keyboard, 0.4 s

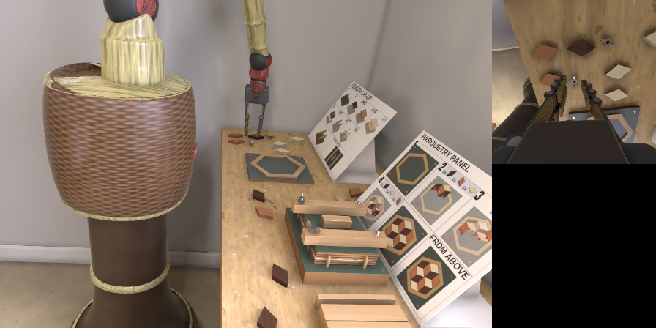R 76 495 1344, 0 100 0, 100 0 -2, 32. Base. Camera 556, 4 43 90, 100 -10 0

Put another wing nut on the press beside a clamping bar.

> f3
